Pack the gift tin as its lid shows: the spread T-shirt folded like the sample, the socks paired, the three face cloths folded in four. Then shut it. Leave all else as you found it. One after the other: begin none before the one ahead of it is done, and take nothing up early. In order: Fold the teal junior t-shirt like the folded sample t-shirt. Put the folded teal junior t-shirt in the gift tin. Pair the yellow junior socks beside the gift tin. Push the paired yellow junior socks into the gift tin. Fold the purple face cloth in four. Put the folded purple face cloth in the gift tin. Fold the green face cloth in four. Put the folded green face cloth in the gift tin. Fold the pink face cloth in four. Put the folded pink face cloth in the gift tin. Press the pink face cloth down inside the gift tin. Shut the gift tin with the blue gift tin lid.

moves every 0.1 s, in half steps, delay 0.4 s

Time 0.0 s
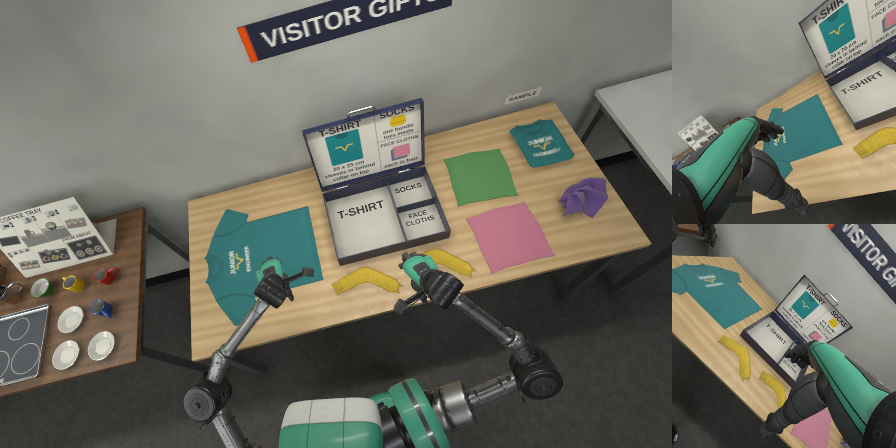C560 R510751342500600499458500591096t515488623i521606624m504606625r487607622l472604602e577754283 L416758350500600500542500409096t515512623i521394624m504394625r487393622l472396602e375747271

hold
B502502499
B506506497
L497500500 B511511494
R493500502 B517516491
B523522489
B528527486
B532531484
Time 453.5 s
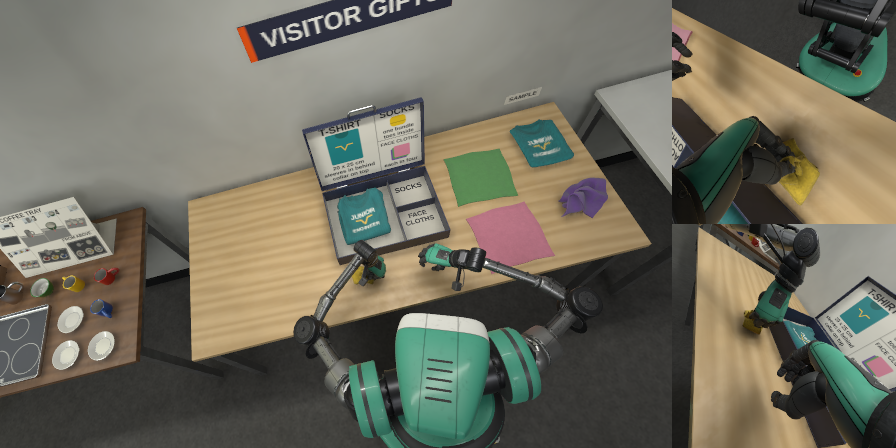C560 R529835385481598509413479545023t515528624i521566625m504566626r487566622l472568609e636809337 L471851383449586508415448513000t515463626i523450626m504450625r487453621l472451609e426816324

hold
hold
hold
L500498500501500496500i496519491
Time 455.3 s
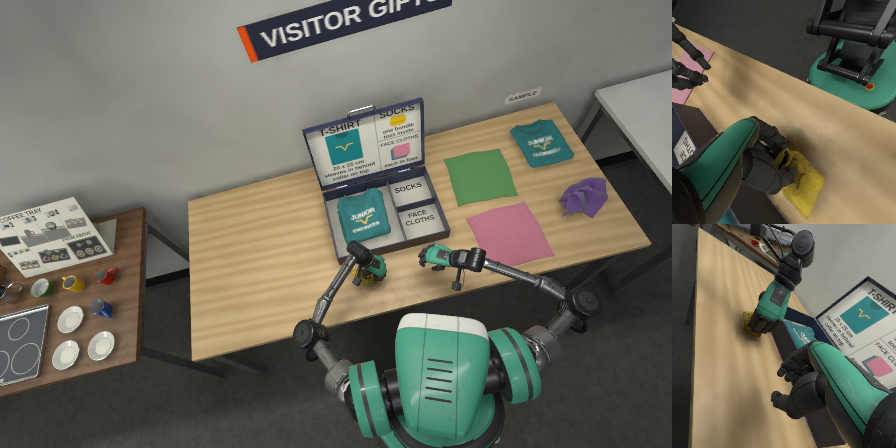C560 R529835385481598509413479545023t515528624i521566625m504566626r487566622l472568609e636809337 L473852383463593506408463515022t515472624i521434625m504435625r487434622l473432609e425819322

L503500500499500494500
L503500500498500493500
L504500498498500493500
L503498500499500492500
L504498498499500492500
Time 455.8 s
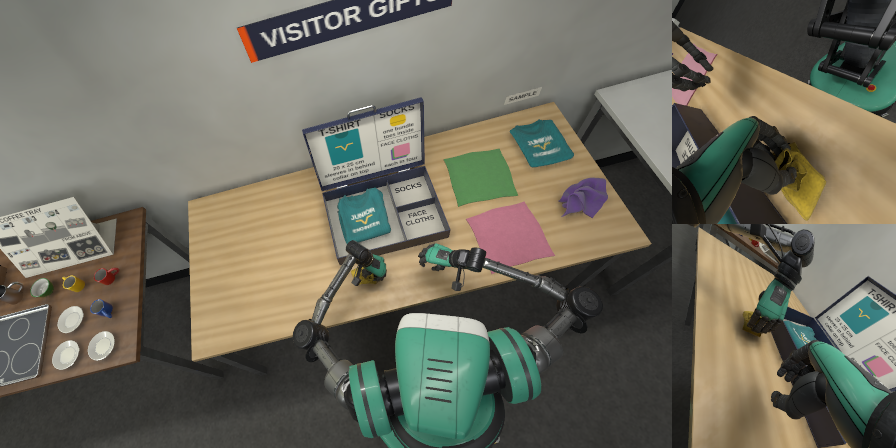C560 R529835384481598509413479545023t515528624i521566625m504566626r487566622l472568609e636809337 L474852383466594506407466515022t515472624i521434625m504435625r487434622l473432609e424819321

L504498498498500493500
L506500499499500494500
L506500499499500492500
L506500499499500492500
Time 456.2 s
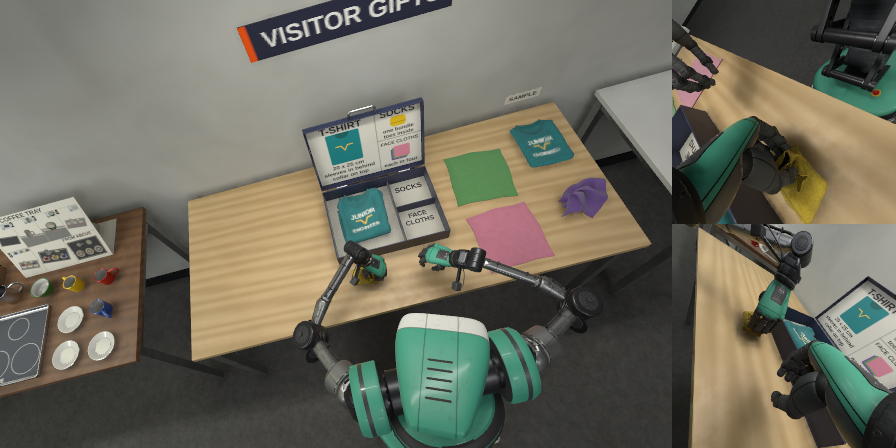C560 R529835385481598509413479545023t515528624i521566625m504566626r487566622l472568609e636809337 L475852383472596505405471515022t515472624i521434625m504435625r487434622l473432609e424820321

L506500499498500493500
L506498499498500493500
L506498499499500492500
L506500499499500492500
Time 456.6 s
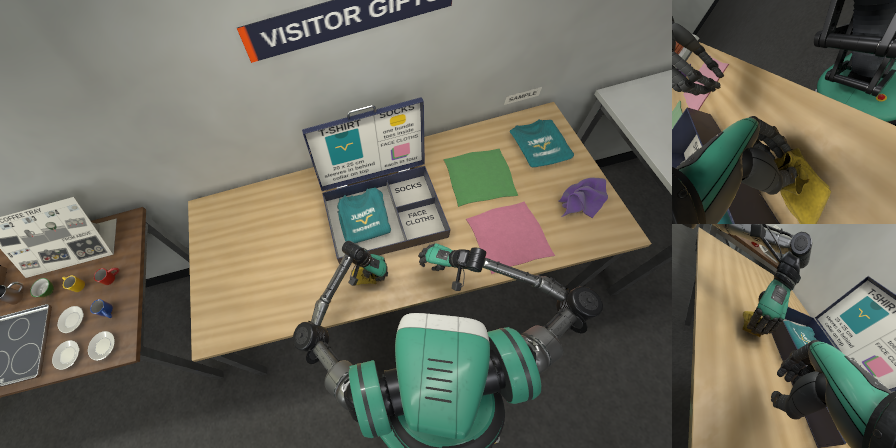C560 R529835385481598509413479545023t515528624i521566625m504566626r487566622l472568609e636809337 L476852383477597504404477515022t515472624i521434625m504435625r487434622l473432609e424821320

L504500498498500493500
L506500499498500493500
L506500499499500492500
L507500498499500492500
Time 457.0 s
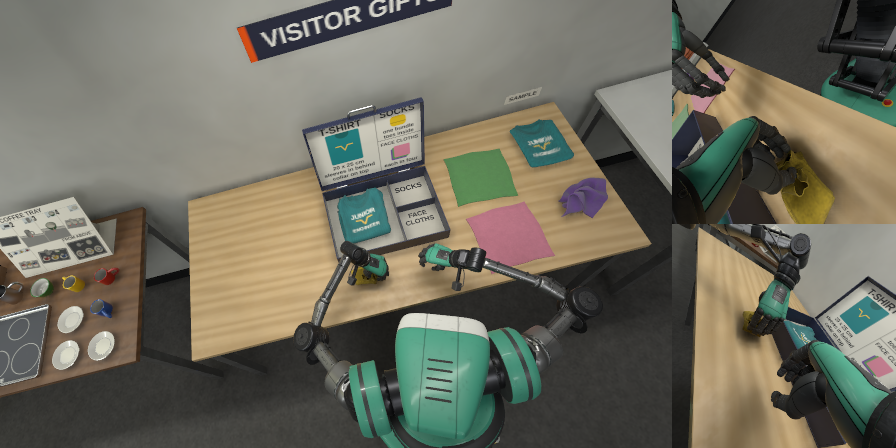C560 R529835385481598509413479545023t515528624i521566625m504566626r487566622l472568609e636809337 L478852383483598503403482516022t515472624i521434625m504435625r487434622l473432609e424822320

L507498498499500494500
L507500498499500494500
L507500498499500492500
L506500499499498492500
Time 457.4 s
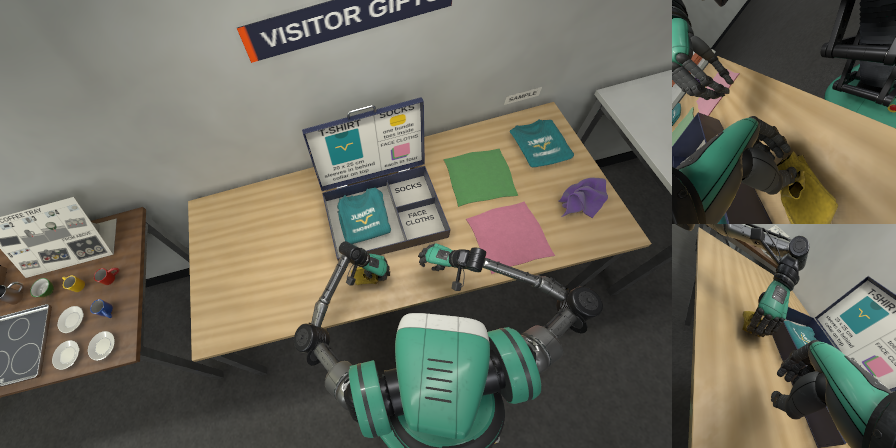C560 R529835385481598509413479545023t515528624i521566625m504566626r487566622l472568609e636809337 L479852383488599502402488516022t515472624i521434625m504435625r487434622l473432609e425823319

L507500501498498493500
L508500499498498493500
L510500498499500492500
L507500498499500492500
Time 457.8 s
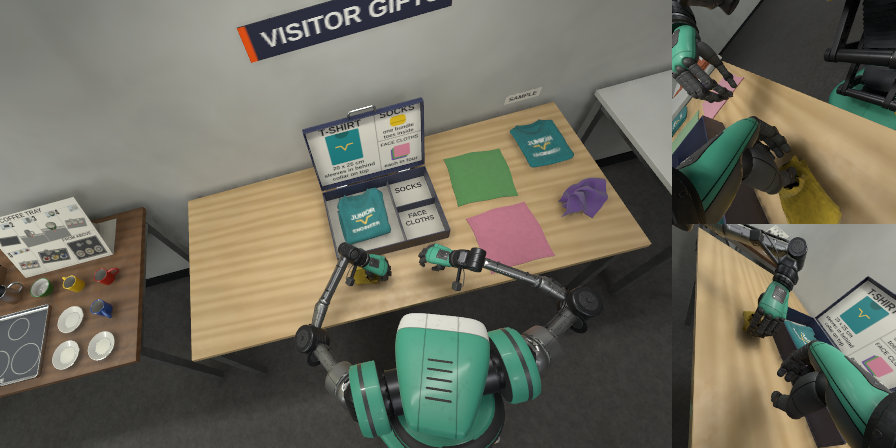C560 R529835385481598509413479545023t515528624i521566625m504566626r487566622l472568609e636809337 L481852383493600501401493515022t515472624i521434625m504435625r487434622l473432609e425824319

L507500498498498493500
L510500498498498493500
L510500498501498493500
L508500499501498493500
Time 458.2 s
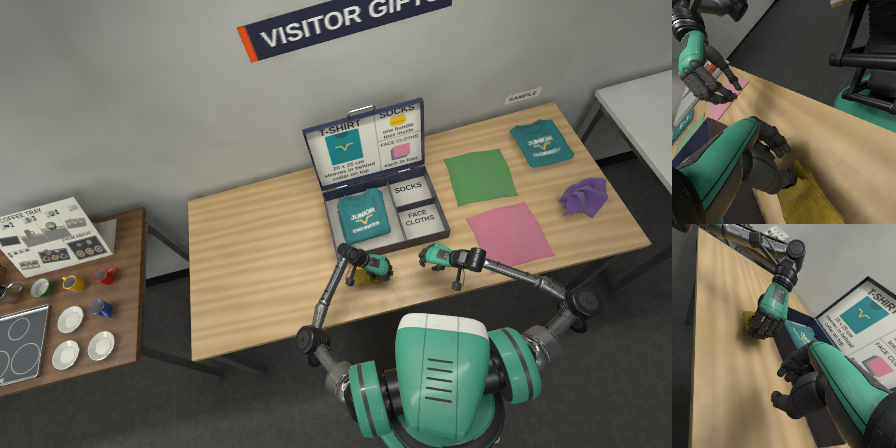C560 R529835385481598509413479545023t515528624i521566625m504566626r487566622l472568609e636809337 L483853382499600500401499515022t515472624i521434625m504435625r487434622l473432609e425826318

L508500499499498494500
L508500499499500494500
L506500499498500496500
L504500498500500497500
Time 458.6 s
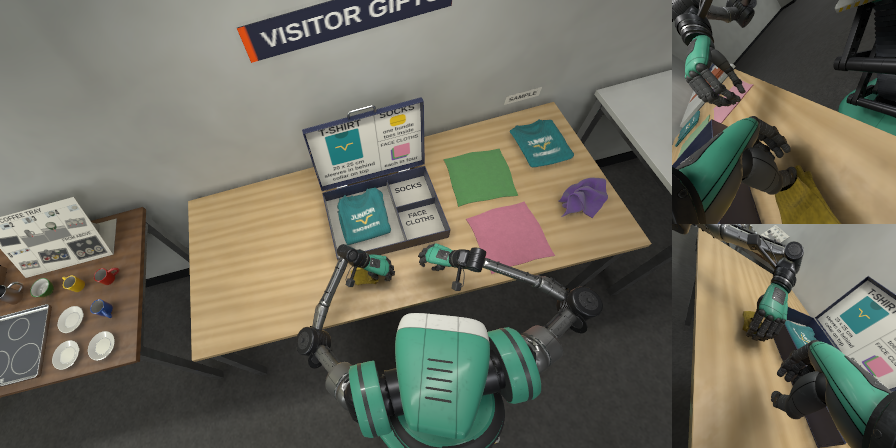C560 R529835385481598509413479545023t515528624i521566625m504566626r487566622l472568609e636809337 L485853382504600500401504513022t515472624i521434625m504435625r487434622l473432609e425827317

hold
hold
hold
hold
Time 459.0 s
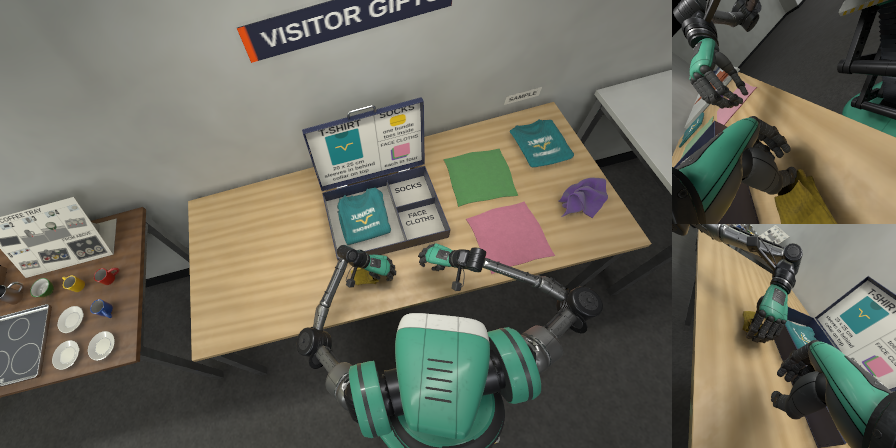C560 R529835385481598509413479545023t515528624i521566625m504566626r487566622l472568609e636809337 L486853382507600499401507513022t515472624i521434625m504435625r487434622l473432609e426828317

L500494500498496499500
L500488500498494499500
L501484498500490497500
L501480498500486497500
L500476500500484497500
L500474500501484496500
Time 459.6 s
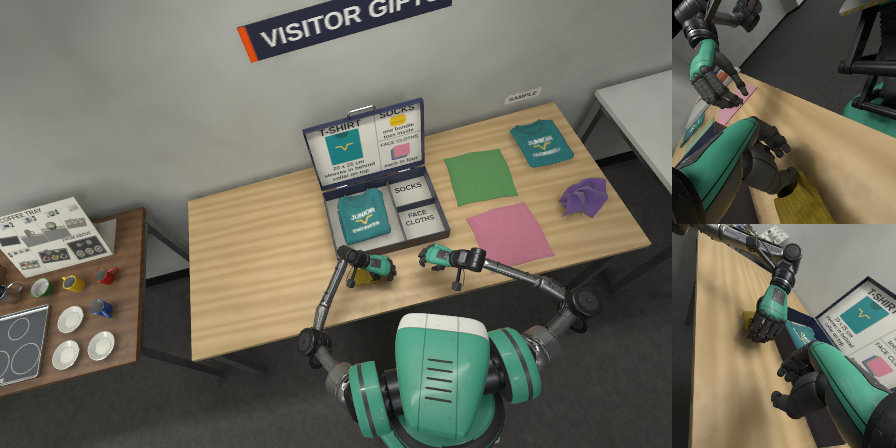C560 R529835385481598509413479545023t515528624i521566625m504566626r487566622l472568609e636809337 L486852382508600499401508511022t515472624i521434625m504435625r487434622l473432609e425828317

L498476499501482496500
L496476499500482497500
L489476501500482497500
L477476502500482497500
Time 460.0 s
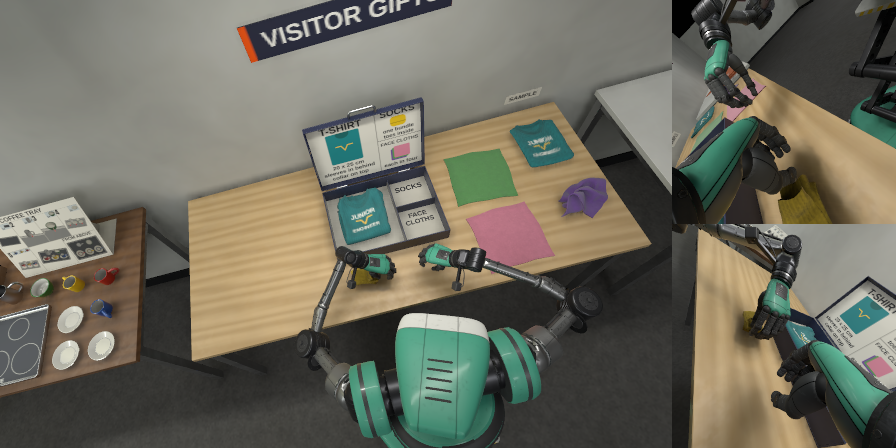C560 R529835384481598509413479545023t515528624i521566625m504566626r487566622l472568609e636809337 L487848382510600500400510501022t515472624i521434625m504435625r487434622l473432609e423827315

L470478501500482497500e475486480
L465478502501482498500e474484478
L459478499501482498500
L456482500500482497500
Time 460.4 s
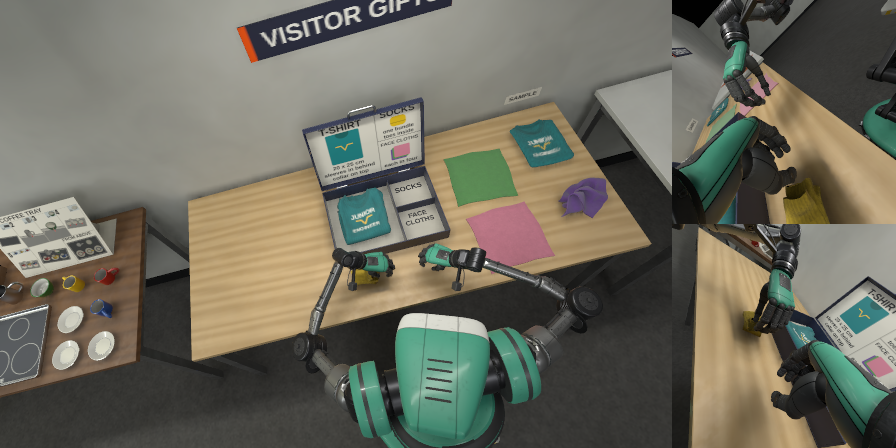C560 R529835385481598509413479545023t515528624i521566625m504566626r487566622l472568609e636809337 L485843382512599502401512488022t515472624i521434625m504435625r487434622l473432609e420827312

L456486500500482497500
L457488498500482497500
L458492494500484500500
L458494494500486500500
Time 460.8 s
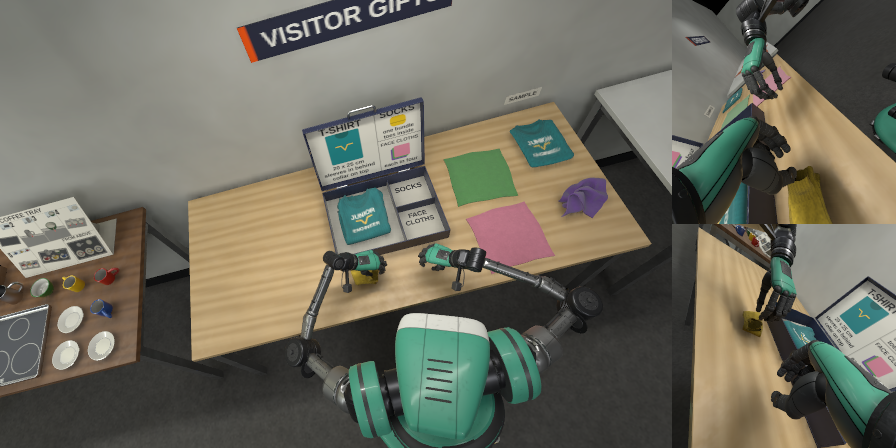C560 R529835384481598509413479545023t515528624i521566625m504566626r487566622l472568609e636809337 L477838382513599504404513475022t515472624i521434625m504435625r487434622l473432609e415824307

L458496491501488498500
L457496493501488498500
L455496491501488498500
L454498490500490497500
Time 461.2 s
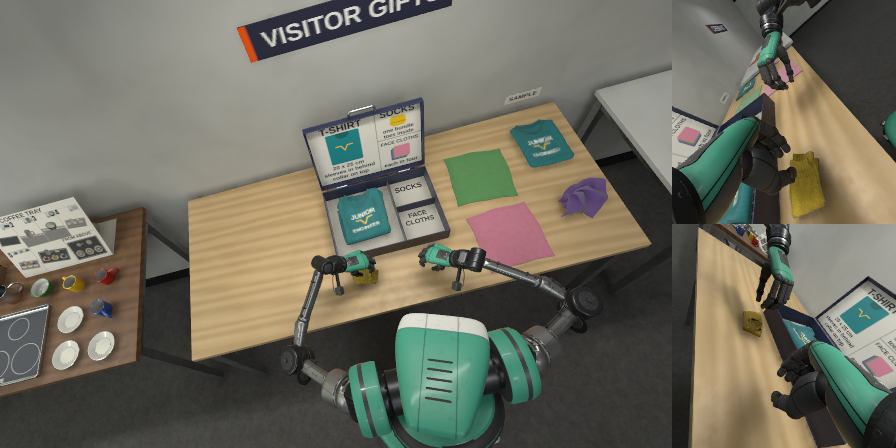C560 R529835385481598509413479545023t515528624i521566625m504566626r487566622l472568609e636809337 L468836382513599506408514463022t515472624i521434625m504435625r487434622l473432609e411823301

L451498490500490497500
L451498490501488498500
L456498490500490500500
L464498491500492500500
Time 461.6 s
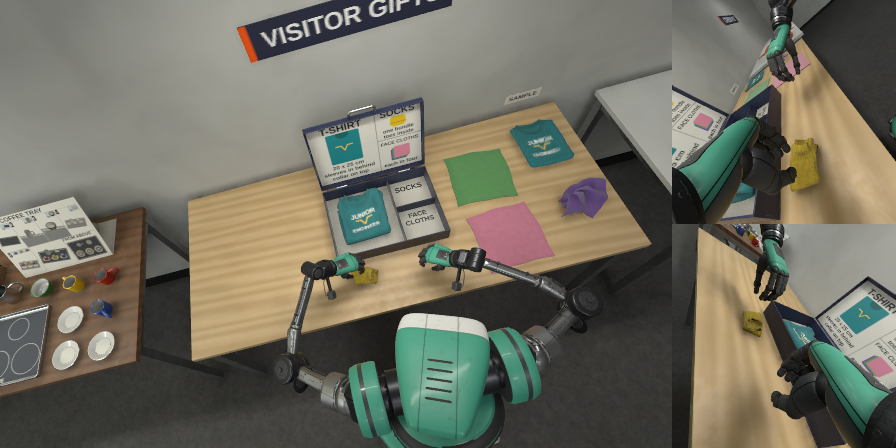C560 R529835385481598509413479545023t515528624i521566625m504566626r487566622l472568609e636809337 L459835380514599508412516455022t515472624i521434625m504435625r487434622l473432609e407821294

L471500494500494500500
L480500496500496500500
L490500497
hold
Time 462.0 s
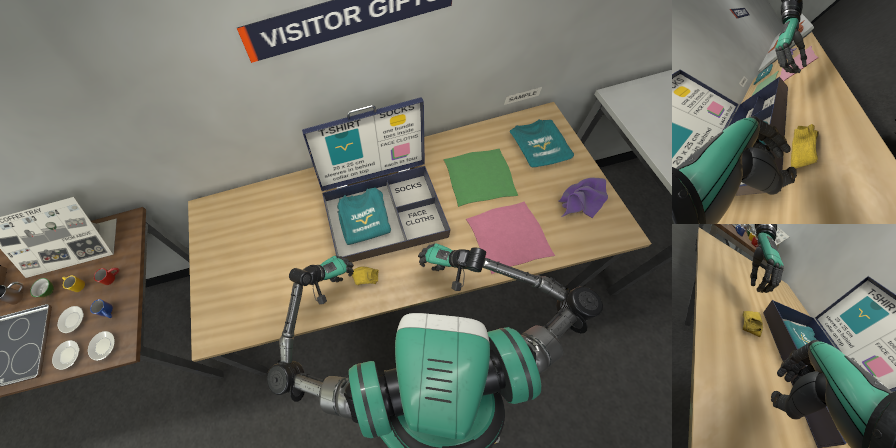C560 R529835384481598509413479545023t515528624i521566625m504566626r487566622l472568609e636809337 L449835378515598509416517449022t515472624i521434625m504435625r487434622l473432609e404819287

hold
hold
R503498500500502500500 L503500500500498500500t500506500i500494500m500494500r500494500l500494500
R504496501 L504500501500496500500t500512500i500489500m500488500r500490500l500488500
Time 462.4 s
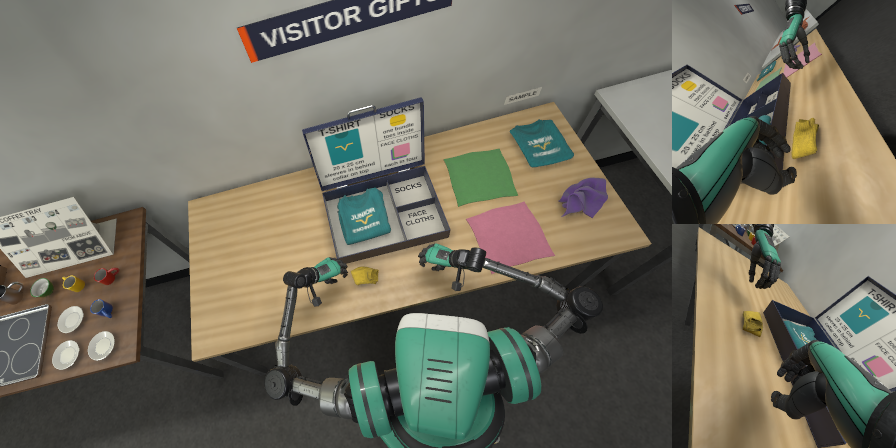C560 R529835385481598509413479545023t515528624i521566625m504566626r487566622l472568609e636809337 L445835377515598510417518447022t515472624i521434625m504435625r487434622l473432609e403819285

R507496501500504500500 L507500501500492500500t500516500i500484500m500486500r500486500l500487500
R508496499500504500500 L510500501500490500500t500517500i500483500m500484500r500483500l500484499
R510494501498504499500 L512500502499490502500t500518500i500483500m500483500r500482500l500484497
R510492501498506499500 L512500502497490500500i500488500m500487500r500486499
R512492502498506499500 L513500503500488500500m500492500
